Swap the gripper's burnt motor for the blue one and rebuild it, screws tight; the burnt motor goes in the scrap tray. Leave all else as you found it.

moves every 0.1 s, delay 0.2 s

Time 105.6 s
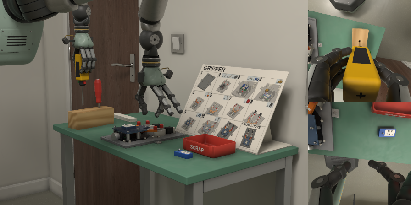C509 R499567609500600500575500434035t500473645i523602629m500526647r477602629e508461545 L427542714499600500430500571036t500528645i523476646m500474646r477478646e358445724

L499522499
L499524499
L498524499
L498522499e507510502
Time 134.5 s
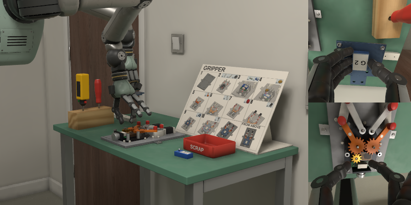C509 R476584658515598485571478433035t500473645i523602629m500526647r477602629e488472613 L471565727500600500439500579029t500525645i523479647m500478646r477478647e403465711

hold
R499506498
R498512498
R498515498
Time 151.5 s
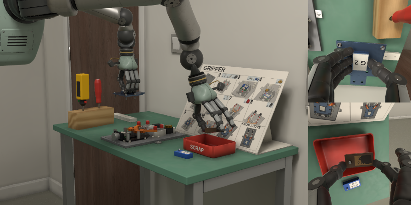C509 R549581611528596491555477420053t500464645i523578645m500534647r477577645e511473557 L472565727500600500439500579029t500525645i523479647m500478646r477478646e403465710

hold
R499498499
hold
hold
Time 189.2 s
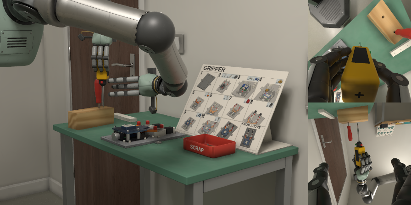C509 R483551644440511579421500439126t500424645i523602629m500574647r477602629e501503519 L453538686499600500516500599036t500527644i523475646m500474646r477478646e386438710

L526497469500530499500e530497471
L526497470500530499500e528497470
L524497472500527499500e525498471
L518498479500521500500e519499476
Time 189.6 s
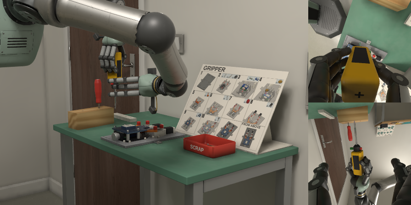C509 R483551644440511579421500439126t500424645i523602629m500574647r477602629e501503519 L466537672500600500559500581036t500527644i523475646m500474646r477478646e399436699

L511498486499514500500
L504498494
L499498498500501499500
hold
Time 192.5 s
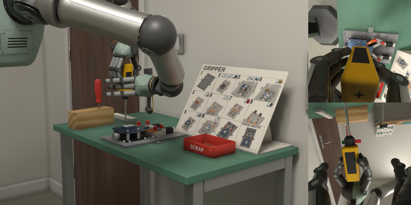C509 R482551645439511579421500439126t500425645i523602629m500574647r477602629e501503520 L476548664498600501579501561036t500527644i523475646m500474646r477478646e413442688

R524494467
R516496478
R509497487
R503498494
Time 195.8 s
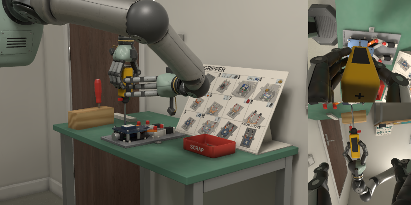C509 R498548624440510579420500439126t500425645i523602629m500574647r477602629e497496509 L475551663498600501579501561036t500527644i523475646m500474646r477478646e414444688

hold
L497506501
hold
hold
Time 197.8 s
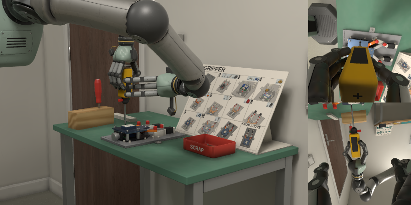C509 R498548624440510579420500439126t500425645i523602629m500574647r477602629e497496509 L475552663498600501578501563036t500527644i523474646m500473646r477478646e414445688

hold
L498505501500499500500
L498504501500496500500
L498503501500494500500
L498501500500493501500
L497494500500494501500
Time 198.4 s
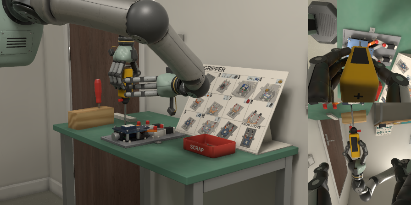C509 R498548624440510579420500439126t500425645i523602629m500574647r477602629e497496509 L476552663498600501576501565036t500527644i523474646m500473646r477478646e414445689

L498487499
L501481496500500499500
L505481491500502499500
L513488480500505500500
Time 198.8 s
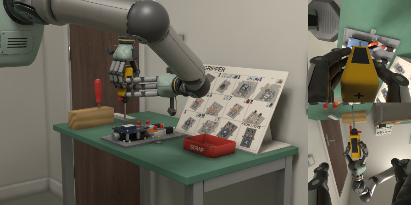C509 R498548624440510579420499439126t500425645i523602629m500574647r477602629e497496509 L476550663497600500570502571036t500527644i523475646m500474646r477478646e413445689

L521495470500507500500
L523501468500508500500
L521502471500507500500
L512504481500504500500
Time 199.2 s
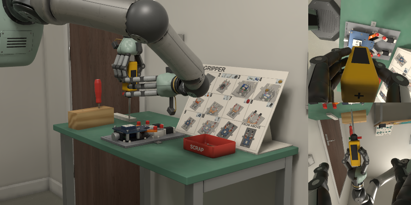C509 R498548624440511579420500439126t500425645i523602629m500574647r477602629e497496509 L481545655498600500574501567036t500527644i523475646m500474646r477478646e418443681

L504506492500502499500
L499504499500501499500
L498501500
R499499500
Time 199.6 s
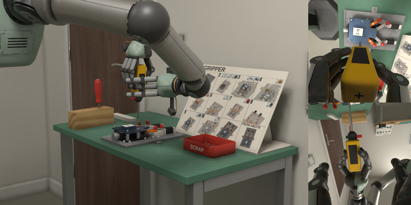C509 R498548624440510579420499439126t500425645i523602629m500574647r477602629e497496509 L488547647497600501579501561036t500527644i523475646m500474646r477478646e423447672

hold
hold
hold
L497500500
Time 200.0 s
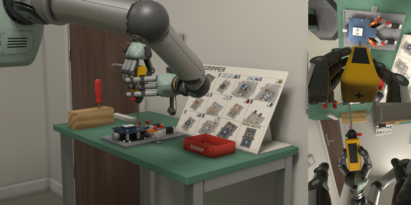C509 R498548624440510579420499439126t500425645i523602629m500574647r477602629e497496509 L488548647498600501579501561036t500527644i523475646m500474646r477478646e424447672

L497505500499502499500
L497507500499503499500
L498506500
L498505500
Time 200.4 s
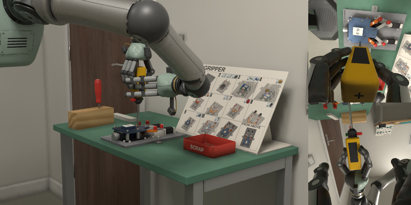C509 R498548624440510579420499439126t500425645i523602629m500574647r477602629e497496509 L488550646498600500580501560036t500527644i523475646m500474646r477478646e424448673

L498507500
hold
hold
hold
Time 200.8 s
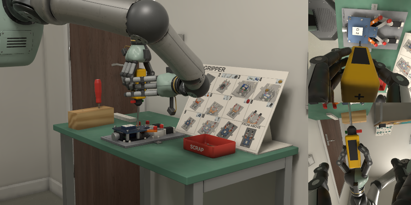C509 R498548624440510579420500439126t500425645i523602629m500574647r477602629e497496509 L488551646499600500581501559036t500527644i523475646m500474646r477478646e424449673

hold
hold
hold
hold
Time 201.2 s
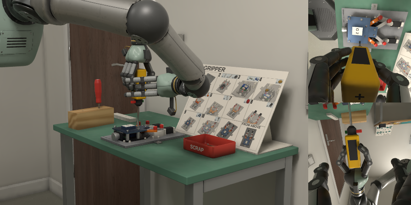C509 R498548624440510579420499439126t500425645i523602629m500574647r477602629e497496509 L488551646499600500581501559036t500527644i523475646m500474646r477478646e424449673

hold
hold
L497506500
hold
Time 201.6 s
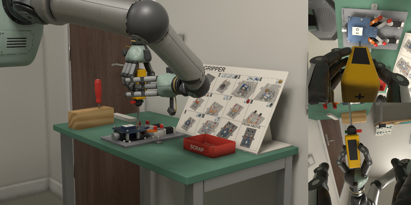C509 R498548624440510579420500439126t500425645i523602629m500574647r477602629e497496509 L488551646499600500581501559036t500527644i523475646m500474646r477478646e424449673

hold
hold
hold
hold
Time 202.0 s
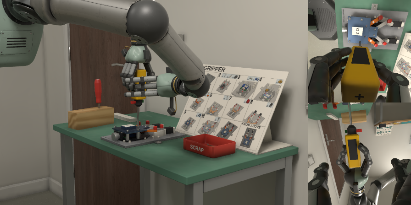C509 R498548624440510579420500439126t500425645i523602629m500574647r477602629e497496509 L488551646499600500581501559036t500527644i523475646m500474646r477478646e424449673

hold
L498506500
hold
hold
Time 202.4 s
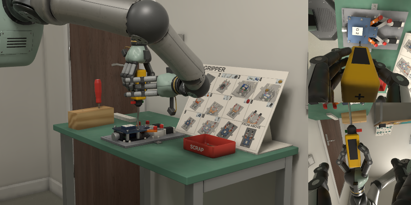C509 R498548624440510579420500439126t500425645i523602629m500574647r477602629e497496509 L488551646499600500581501559036t500527644i523475646m500474646r477478646e424449673

hold
hold
hold
L497506500
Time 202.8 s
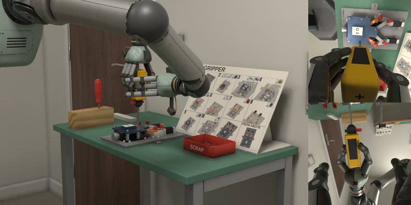C509 R498548624440510579420500439126t500425645i523602629m500574647r477602629e497496509 L488552646499600500581501559036t500527644i523475646m500474646r477478646e424449673

hold
hold
hold
hold
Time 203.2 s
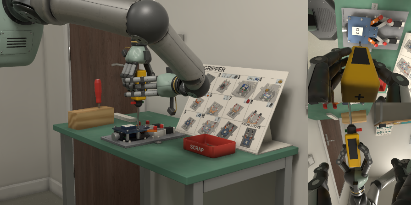C509 R498548624440510579420500439126t500425645i523602629m500574647r477602629e497496509 L488552646499600500581501559036t500527644i523475646m500474646r477478646e424449673

hold
L497506501
hold
hold
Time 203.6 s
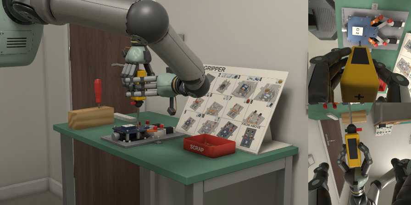C509 R498548624440510579420500439126t500425645i523602629m500574647r477602629e497496509 L488552646499600500580501559036t500527644i523475646m500474646r477478646e424449673

hold
hold
hold
hold
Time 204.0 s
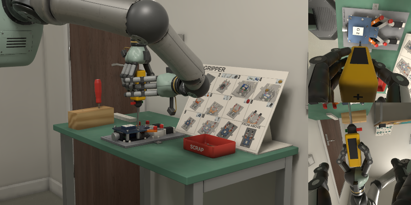C509 R498548624440510579420500439126t500425645i523602629m500574647r477602629e497496509 L488552646499600500580501560036t500527644i523474646m500473646r477478646e424450673

hold
hold
L498505501
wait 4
L498505501500499500500
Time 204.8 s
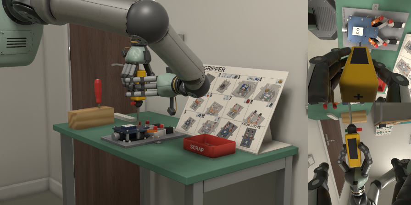C509 R498548624440510579420500439126t500425645i523602629m500574647r477602629e497496509 L488552646499600500580501561036t500527644i523474646m500473646r477478646e424450673

L498504501500496500500
L498503500500494501500
L498501500500493501500
L498495500500494500500
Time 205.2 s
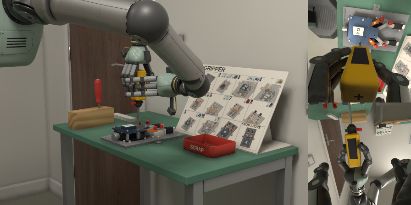C509 R498548624440510579420500439126t500425645i523602629m500574647r477602629e497496509 L488552646499600500577501564036t500527644i523475646m500474646r477478646e424450674

L497487500
L493482498500501500500
L488482494500504500500
L479490488500508500500
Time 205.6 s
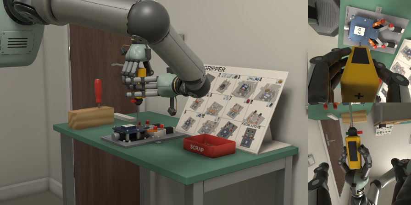C509 R498548624440510579420499439126t500425645i523602629m500574647r477602629e497496509 L488549646498600499572502569036t500527644i523475646m500474646r477478646e424449674

L475498485500510500500
L481505489500507500500
L489507494500504500500
L495504498
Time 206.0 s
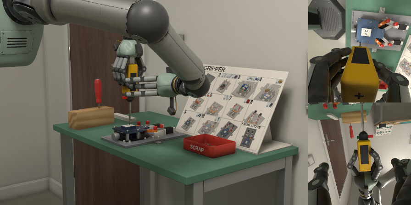C509 R498548624440510579420500439126t500425645i523602629m500574647r477602629e497496509 L480546641498600500580501560036t500527644i523475646m500474646r477478646e421445676

hold
hold
hold
L499501500
L500505499
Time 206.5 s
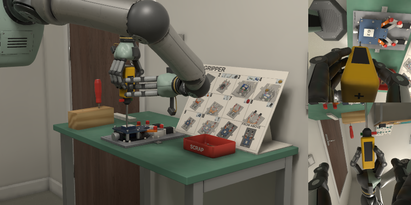C509 R498548624440510579420499439126t500425645i523602629m500574647r477602629e497496509 L479548640498600500581502559036t500527644i523475646m500474646r477478646e421445677

L500507498
L499506499
L498505500
L497506500
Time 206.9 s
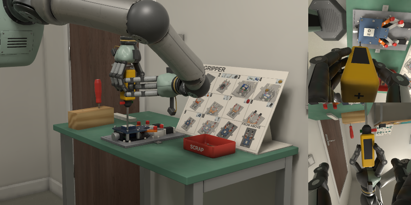C509 R498548624440510579420499439126t500425645i523602629m500574647r477602629e497496509 L479551640498600500581502559036t500527644i523475646m500474646r477478646e422447677

hold
hold
L498506501
hold
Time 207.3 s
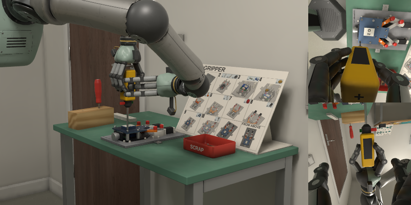C509 R498548624440510579420500439126t500425645i523602629m500574647r477602629e497496509 L479551639499600500581501559036t500527644i523475646m500474646r477478646e422448677

hold
hold
hold
hold
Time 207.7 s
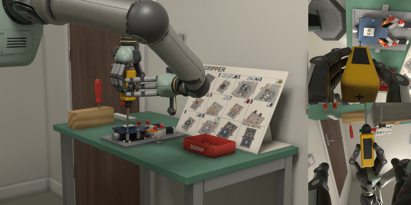C509 R498548624440510579420500439126t500425645i523602629m500574647r477602629e497496509 L479551640498600500581501559036t500527644i523475646m500474646r477478646e422448676

hold
L497505500
hold
L497505500
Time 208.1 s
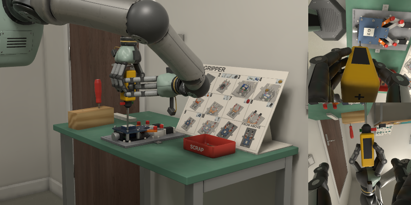C509 R498548624440510579420500439126t500425645i523602629m500574647r477602629e497496509 L479551640498600500581501559036t500527644i523475646m500474646r477478646e422448676

L497506500
hold
hold
hold
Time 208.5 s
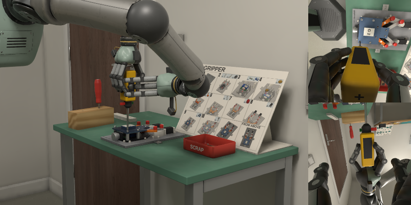C509 R498548624440510579420500439126t500425645i523602629m500574647r477602629e497496509 L479552639499600500581501559036t500527644i523475646m500474646r477478646e422448676

hold
hold
hold
hold
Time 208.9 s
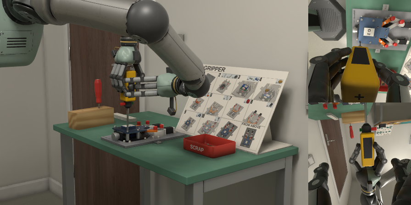C509 R498548624440510579420500439126t500425645i523602629m500574647r477602629e497496509 L479552639498600500581501559036t500527644i523475646m500474646r477478646e422448676

hold
L497506501
hold
hold
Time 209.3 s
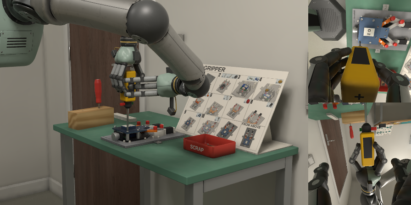C509 R498548624440510579420500439126t500425645i523602629m500574647r477602629e497496509 L479552639498600500581501559036t500527644i523475646m500474646r477478646e422448676

L497505500
hold
L497506500t500476492i500516495r500514496
hold
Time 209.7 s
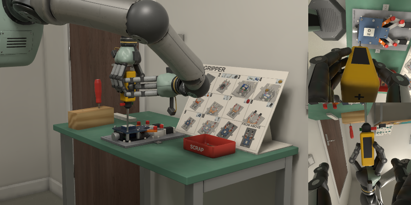C509 R498548624440510579420500439126t500425645i523602629m500574647r477602629e497496509 L479552639498600500581501559036t500527644i523475646m500474646r477478646e422448677

hold
hold
hold
hold
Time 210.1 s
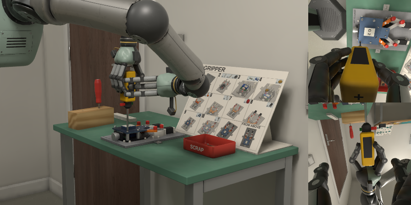C509 R498548624440510579420500439126t500425645i523602629m500574647r477602629e497496509 L479552639499600500580501560036t500527644i523475646m500474646r477478646e422448677

L498505501
hold
hold
L498506501
hold
